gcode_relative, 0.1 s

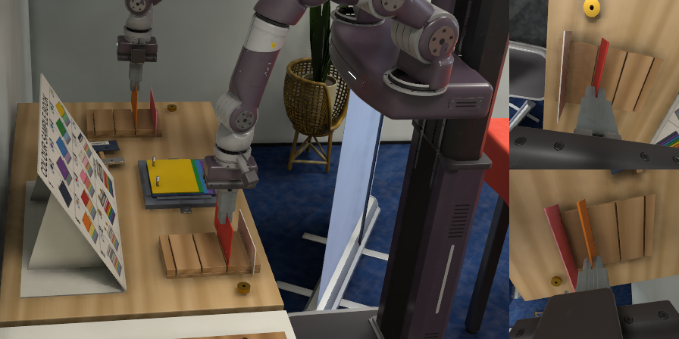R 581 -308 116, 3 -1 -100, 100 -1 3, 1. L 459 293 104, 3 1 -100, 100 2 3, 1. Base. Camera 770 1662 996, -22 -84 -49, -97 21 9

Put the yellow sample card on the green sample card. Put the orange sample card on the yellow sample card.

T1 G91 G1 X-5.5 Y4.1 Z17.2 A-0.8 B-3.4 C0.0 S0.2
T2 G91 G1 X-1.4 Y-5.2 Z14.7 A0.4 B-3.3 C0.0 S0.0
